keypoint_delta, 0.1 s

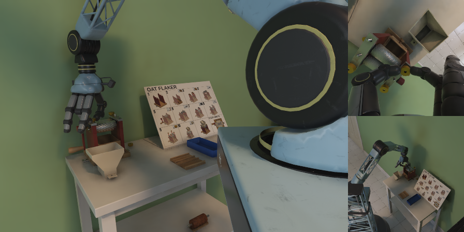R -309 189 814, 0 100 1, -27 0 -96, 20, tips 0 -24 158, 30 107 171, 0 19 160, -30 100 174. Base. Camera 1155, -1 22 98, 100 4 0

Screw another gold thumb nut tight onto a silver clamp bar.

R500500499497500485504500514t500503499i500503498m500496498r500499501 B500500500
